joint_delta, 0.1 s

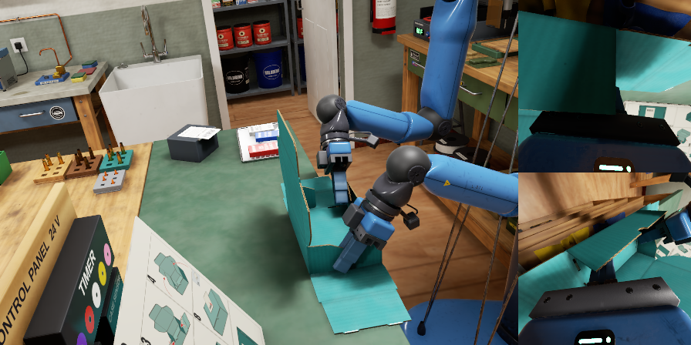R joints 0 0 116 41 -94 26, 479 -71 943, 27 65 -71, 14 70 70, 0. L joints -14 6 109 -4 -80 0, 575 104 923, 58 -8 -81, 22 97 6, 7. Torso joints 694. Base. Camera 893 715 1493, -25 -85 -46, -94 33 -11

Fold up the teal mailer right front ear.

R553519485518464473501 L486497487462515518493 B500500500
